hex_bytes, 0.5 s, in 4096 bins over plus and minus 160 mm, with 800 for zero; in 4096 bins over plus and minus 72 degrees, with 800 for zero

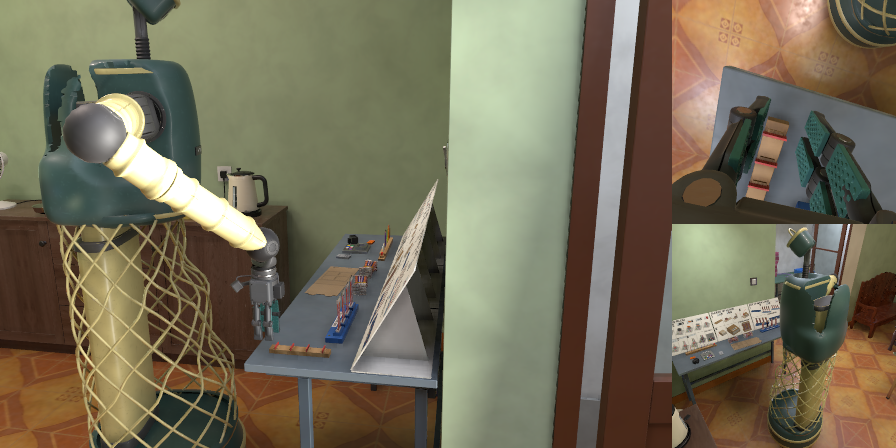R -195 616 1373, 0 100 1, 21 -1 98, 39. Base. Camera 675, -1 24 97, 100 2 0

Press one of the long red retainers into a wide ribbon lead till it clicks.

7EB7E088B800800800A63800800800
